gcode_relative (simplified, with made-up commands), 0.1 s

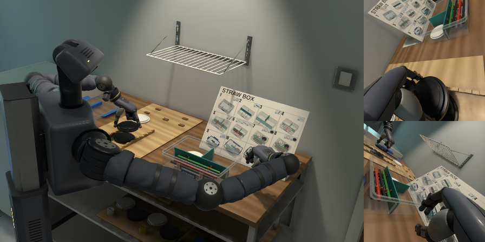R 657 -227 916, 9 49 -87, 14 86 50, 26, tips 15 26 124, 24 67 125, 6 67 125, -10 40 66, -22 39 59. L 378 325 884, 0 0 -100, -91 42 0, 67, tips 15 8 124, 15 -103 125, 7 -43 70, -10 -41 62, -22 -39 56. Base. Camera -247 -1222 1705, 46 78 -43, 87 -48 6

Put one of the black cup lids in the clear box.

T1 G91 G1 X0.0 Y0.0 Z0.0 A0.0 B0.0 C0.0 S26.4
T2 G91 G1 X12.0 Y-17.6 Z5.8 A0.0 B-0.1 C-3.6 S51.9
